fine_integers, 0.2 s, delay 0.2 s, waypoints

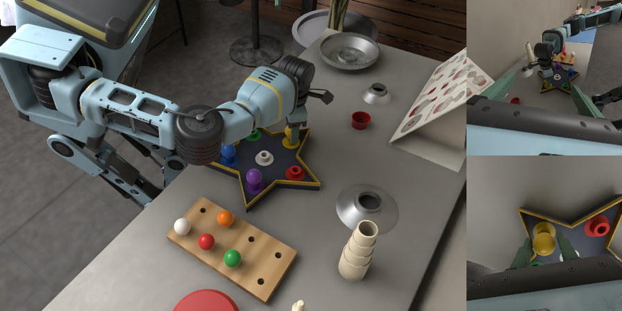R 560 -52 64, 0 0 -100, 30 -95 0, 48. L 541 197 329, 8 -93 -35, -95 4 -32, 110. Base. Camera 603 -795 838, -19 62 -76, 98 20 -8
55987,-5228,6388,31053,4728,-50,4804,54096,19696,32894,13238,-17175,12709,11000,0,0,0

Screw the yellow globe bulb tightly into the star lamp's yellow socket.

55952,-5231,6402,30660,6841,-50,3204,54093,19695,32899,13238,-17176,12709,11000,-75,-20,-3
